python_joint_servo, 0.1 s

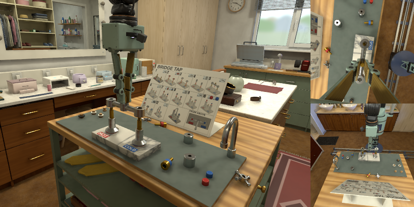R joints 12 40 100 0 40 79, 806 -160 1059, 0 0 -100, -100 1 0, 15. Torso joints 233. Camera 323 -681 1257, 75 59 -30, 63 -78 4
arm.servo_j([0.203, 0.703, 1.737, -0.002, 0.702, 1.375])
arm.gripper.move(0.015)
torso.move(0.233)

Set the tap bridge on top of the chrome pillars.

arm.servo_j([0.204, 0.706, 1.740, -0.001, 0.695, 1.374])
arm.gripper.move(0.007)
